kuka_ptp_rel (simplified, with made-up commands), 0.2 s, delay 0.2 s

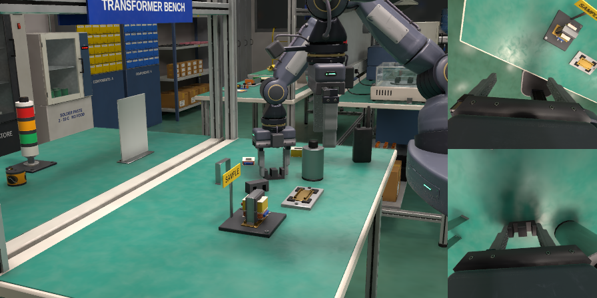R joints -8 49 -17 95 -12 37 85, 499 -221 23, 0 0 -100, -98 -21 0, 56. L joints -1 16 0 98 -22 68 10, 438 264 238, 0 0 -100, 0 -100 0, 110. Torso joints 475. Base. Camera 569 1132 429, 5 -97 -24, -100 -4 -2

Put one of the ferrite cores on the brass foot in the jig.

R: PTP_REL {A1 -0.86, A2 -1.74, A3 0.59, A4 -0.10, A5 -0.64, A6 2.22, A7 -0.14}
R: GRIP(46.3)
L: PTP_REL {A1 -0.01, A2 -0.06, A3 0.01, A4 -0.03, A5 0.01, A6 0.08, A7 -0.01}
